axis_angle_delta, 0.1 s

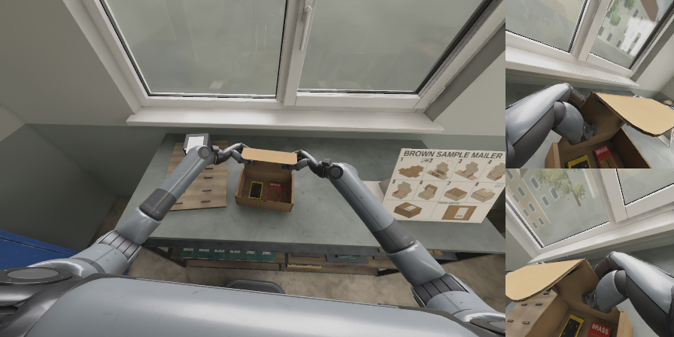R 576 -87 1006, -7 88 -47, 100 8 0, 5, tips 16 35 123, 24 57 124, 6 57 123, -13 57 121. L 584 48 1010, -17 -87 -47, -98 20 0, 6, tips 17 -36 122, 24 -58 124, 6 -58 124, -15 -69 120. Base. Head 5 52. Camera 124 7 1544, 61 5 -79, 9 -100 0

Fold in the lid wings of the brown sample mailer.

right position: -0.3 -0.4 0.0; rotation: -0.56 0.83 -0.07 0.4; gripper: 0.7; thumb: 0.0 -0.1 0.0; index: 0.0 0.1 0.0; middle: 0.0 0.1 0.0; ring: 0.0 0.1 0.0
left position: -0.1 0.5 -0.2; rotation: 0.74 0.19 -0.65 0.4; gripper: 0.8; thumb: 0.0 0.1 0.0; index: 0.0 -0.1 0.0; middle: 0.0 -0.1 0.0; ring: 0.0 -0.2 0.0
base: 0.0 0.0 0.0
